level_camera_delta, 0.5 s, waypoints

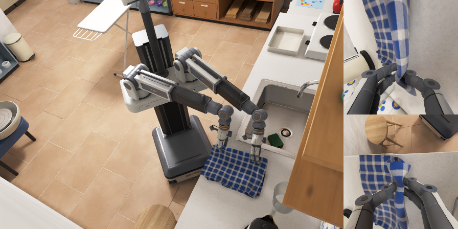R 49 1365 780, -15 94 -31, 45 34 83, 0, tips 0 -14 144, 12 3 145, -12 4 146. L 224 1365 688, -14 73 -67, 46 65 61, 0, tips 0 6 145, 12 -7 145, -12 -6 147. Camera 2336, -14 78 61, 98 17 0

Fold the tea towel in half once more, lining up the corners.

R510507503501500500499t500527485i500479489m500479488 L509507503500500500501t500471481i500521489m500524486
